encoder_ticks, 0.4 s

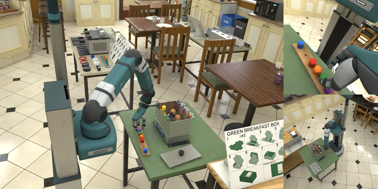R joints -37 54 99 68 -156, 366 198 59, 8 -25 -97, -95 -31 1, 18, tips 15 23 124, 16 70 125, 6 43 74. Torso joints 677. Base. Camera -90 -942 1033, 32 80 -51, 94 -34 5
1624,2658,3169,2818,272,18,15,23,124,16,70,125,6,43,74,677,0,0,2048

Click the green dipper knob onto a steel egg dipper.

1624,2683,3163,2791,274,18,15,23,124,16,70,125,6,43,74,677,0,0,2048
